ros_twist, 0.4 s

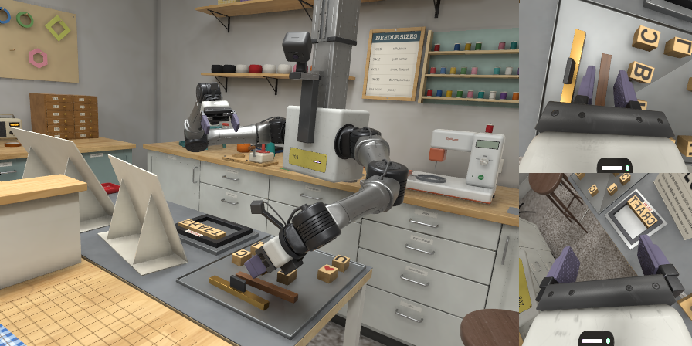R 471 -36 307, 11 77 -63, 98 -20 -8, 94. L 662 442 55, 23 -68 -69, -95 -32 0, 32. Base. Camera 1122 1004 409, -61 -77 -20, -79 61 6

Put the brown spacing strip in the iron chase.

right_twist: {linear: {x: 0.000, y: 0.000, z: 0.000}, angular: {x: 0.00, y: 0.00, z: 0.00}}
right_gripper: {position: 0.094}
left_twist: {linear: {x: 0.002, y: -0.001, z: -0.052}, angular: {x: 0.00, y: 0.00, z: -0.01}}
left_gripper: {position: 0.032}
cmd_vel: {linear: {x: 0.000, y: 0.000}, angular: {z: 0.000}}
